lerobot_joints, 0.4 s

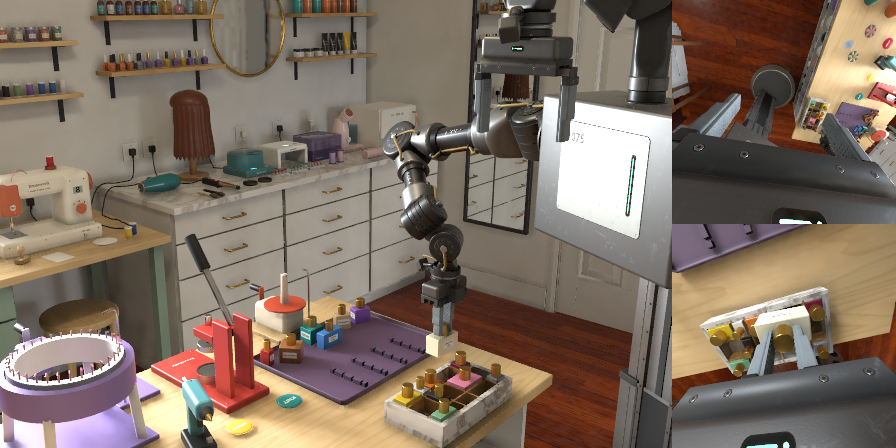R joints 62 70 -117 136 -54 -43 29, 212 -383 168, 0 0 -100, -91 -41 0, 25. L joints 161 16 -122 105 -65 63 -160, 401 150 724, 0 0 -100, 45 -89 0, 110. Torso joints 914. Base. Camera 981 989 881, -33 -90 -28, -94 35 -1
{"right_j1.pos": 62.4, "right_j2.pos": 70.0, "right_j3.pos": -117.2, "right_j4.pos": 136.2, "right_j5.pos": -53.5, "right_j6.pos": -43.3, "right_j7.pos": 29.4, "right_grip.pos": 23, "left_j1.pos": 161.0, "left_j2.pos": 15.7, "left_j3.pos": -122.4, "left_j4.pos": 105.0, "left_j5.pos": -65.0, "left_j6.pos": 63.0, "left_j7.pos": -159.8, "left_grip.pos": 100, "t1.pos": 914.4, "forward.pos": 0.0, "left.pos": 0.0, "turn_left.pos": 0.0}

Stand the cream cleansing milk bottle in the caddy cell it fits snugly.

{"right_j1.pos": 54.7, "right_j2.pos": 65.8, "right_j3.pos": -116.9, "right_j4.pos": 130.4, "right_j5.pos": -45.3, "right_j6.pos": -46.5, "right_j7.pos": 20.0, "right_grip.pos": 0, "left_j1.pos": 161.0, "left_j2.pos": 15.8, "left_j3.pos": -122.5, "left_j4.pos": 105.0, "left_j5.pos": -65.0, "left_j6.pos": 63.0, "left_j7.pos": -159.9, "left_grip.pos": 100, "t1.pos": 914.5, "forward.pos": 0.1, "left.pos": -0.1, "turn_left.pos": 0.0}
